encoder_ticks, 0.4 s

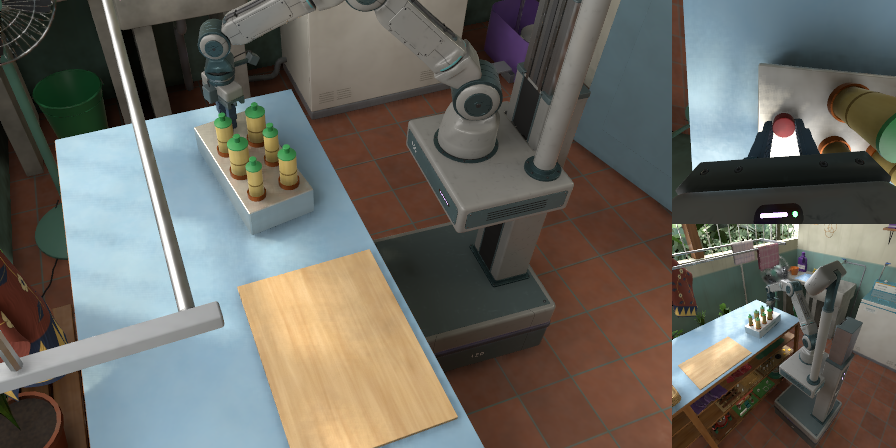R joints 20 40 6 77 -4 63 144, 638 -164 894, 0 1 -100, -38 92 1, 31. Torso joints 425. Base. Camera 754 1121 1896, -20 -64 -74, -96 29 0
2272,2503,2117,2925,2004,2769,3690,31,425,0,0,2048

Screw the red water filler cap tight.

2271,2502,2115,2928,2005,2768,3695,57,425,0,0,2048
